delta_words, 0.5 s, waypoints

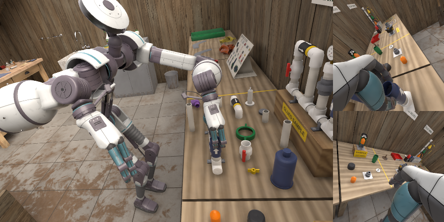R -221 420 438, 1 100 0, 61 -1 -79, 119, tips 21 -14 152, 30 130 154, 6 130 155. L 107 576 648, 4 100 -2, -16 2 99, 37, tips 22 -28 153, 34 -85 155, 9 -86 154. Base. Camera 757, -9 52 85, 98 18 0

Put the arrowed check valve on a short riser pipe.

R right 0t500500500i500500500m500500500 L up 20 tipaway 0 open 11t500506500i500493500m500493500 B500500500
